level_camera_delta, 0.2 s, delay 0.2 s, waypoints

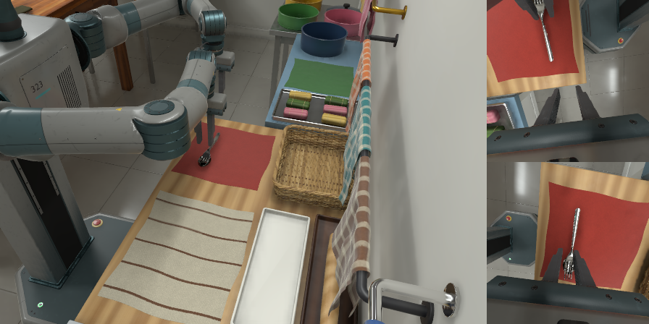R -98 740 927, 0 100 0, 97 0 -25, 26. L -80 702 1117, 0 100 -1, -97 0 25, 39. Base. Camera 1616, 2 67 75, 100 -3 0

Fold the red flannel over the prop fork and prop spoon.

R458509456500501500500 L480532471500499500492 B500500500
